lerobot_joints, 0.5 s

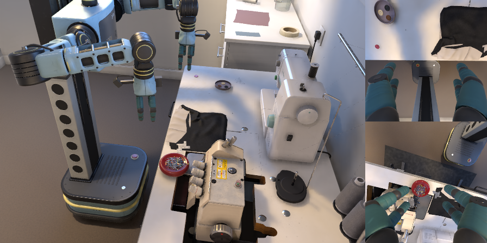R joints 25 104 -13 116 -73 96 96, 362 -413 236, 0 1 -100, -29 96 1, 63, tips 19 -38 123, 19 41 127, -19 41 127, -19 -41 127. L joints 94 16 -80 92 -86 101 -14, 442 2 218, 0 0 -100, 0 -100 0, 112, tips 19 66 131, 19 -66 131, -19 -66 131, -19 66 131. Torso joints 625. Camera 571 -1220 839, -9 79 -61, 99 13 3
{"right_j1.pos": 25.0, "right_j2.pos": 103.6, "right_j3.pos": -12.5, "right_j4.pos": 116.2, "right_j5.pos": -72.8, "right_j6.pos": 95.9, "right_j7.pos": 95.8, "right_grip.pos": 56, "right_thumb_x.pos": 18.5, "right_thumb_y.pos": -37.7, "right_thumb_z.pos": 123.2, "right_index_x.pos": 18.6, "right_index_y.pos": 41.1, "right_index_z.pos": 127.0, "right_middle_x.pos": -18.6, "right_middle_y.pos": 41.1, "right_middle_z.pos": 127.0, "right_ring_x.pos": -18.6, "right_ring_y.pos": -41.1, "right_ring_z.pos": 126.9, "left_j1.pos": 94.5, "left_j2.pos": 16.4, "left_j3.pos": -80.1, "left_j4.pos": 91.6, "left_j5.pos": -85.6, "left_j6.pos": 100.7, "left_j7.pos": -14.0, "left_grip.pos": 100, "left_thumb_x.pos": 18.6, "left_thumb_y.pos": 66.1, "left_thumb_z.pos": 131.0, "left_index_x.pos": 18.6, "left_index_y.pos": -66.1, "left_index_z.pos": 131.0, "left_middle_x.pos": -18.6, "left_middle_y.pos": -66.1, "left_middle_z.pos": 131.0, "left_ring_x.pos": -18.6, "left_ring_y.pos": 66.1, "left_ring_z.pos": 131.0, "t1.pos": 624.7}

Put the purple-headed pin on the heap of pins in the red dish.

{"right_j1.pos": 22.3, "right_j2.pos": 96.7, "right_j3.pos": -14.7, "right_j4.pos": 127.7, "right_j5.pos": -79.5, "right_j6.pos": 91.6, "right_j7.pos": 86.0, "right_grip.pos": 21, "right_thumb_x.pos": 18.6, "right_thumb_y.pos": -17.3, "right_thumb_z.pos": 109.4, "right_index_x.pos": 18.6, "right_index_y.pos": 20.0, "right_index_z.pos": 109.3, "right_middle_x.pos": -18.6, "right_middle_y.pos": 20.0, "right_middle_z.pos": 109.3, "right_ring_x.pos": -18.6, "right_ring_y.pos": -20.0, "right_ring_z.pos": 109.3, "left_j1.pos": 92.9, "left_j2.pos": 35.1, "left_j3.pos": -78.3, "left_j4.pos": 103.6, "left_j5.pos": -84.5, "left_j6.pos": 102.4, "left_j7.pos": -20.6, "left_grip.pos": 100, "left_thumb_x.pos": 18.6, "left_thumb_y.pos": 66.1, "left_thumb_z.pos": 131.0, "left_index_x.pos": 18.6, "left_index_y.pos": -66.1, "left_index_z.pos": 131.0, "left_middle_x.pos": -18.6, "left_middle_y.pos": -66.1, "left_middle_z.pos": 131.0, "left_ring_x.pos": -18.6, "left_ring_y.pos": 66.1, "left_ring_z.pos": 131.0, "t1.pos": 624.6}
